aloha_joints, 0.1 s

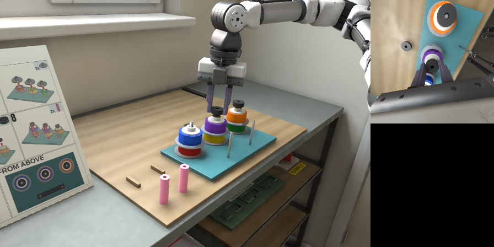R joints 59 108 -84 127 108 -84 131, 612 48 111, 0 0 -100, -89 -46 0, 31. Torso joints 564. Base. Camera 185 676 404, 59 -70 -41, -74 -67 7
[1.024, 1.881, -1.457, 2.213, 1.885, -1.473, 2.288, 0.28, 0.564, 0.000, 0.000, 0.000]

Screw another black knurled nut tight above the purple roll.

[1.024, 1.898, -1.468, 2.214, 1.892, -1.456, 2.721, 0.41, 0.564, 0.000, 0.000, 0.000]
